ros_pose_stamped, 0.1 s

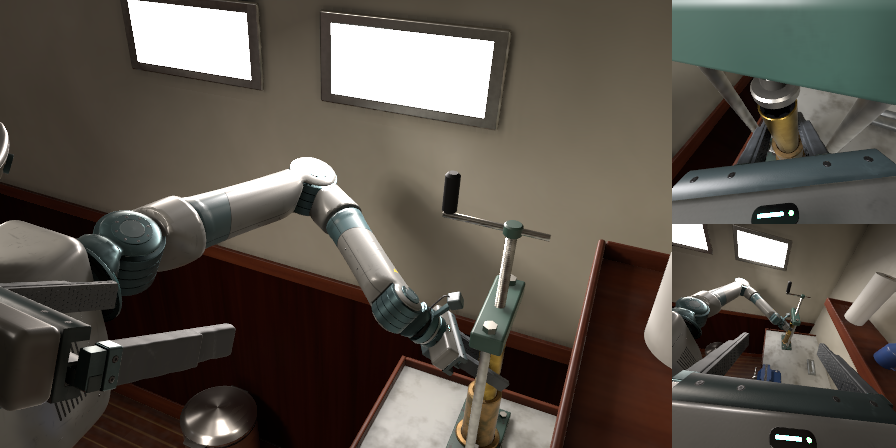R 426 -51 1588, 13 86 -49, 99 -10 8, 128. L 635 568 1063, 70 35 -62, 45 -89 1, 44. Camera 738 -344 1921, -38 77 -52, 90 44 0
right_pose: {position: {x: 0.4256, y: -0.0508, z: 1.5883}, orientation: {x: -0.625, y: -0.593, z: -0.400, w: 0.312}}
right_gripper: {position: 0.1280}
left_pose: {position: {x: 0.6351, y: 0.5684, z: 1.0627}, orientation: {x: -0.875, y: -0.213, z: -0.423, w: 0.096}}
left_gripper: {position: 0.0444}

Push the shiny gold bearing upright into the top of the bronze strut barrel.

right_pose: {position: {x: 0.4247, y: -0.0516, z: 1.5884}, orientation: {x: -0.625, y: -0.593, z: -0.401, w: 0.312}}
left_pose: {position: {x: 0.6347, y: 0.5677, z: 1.0520}, orientation: {x: -0.875, y: -0.210, z: -0.424, w: 0.103}}
left_gripper: {position: 0.0341}
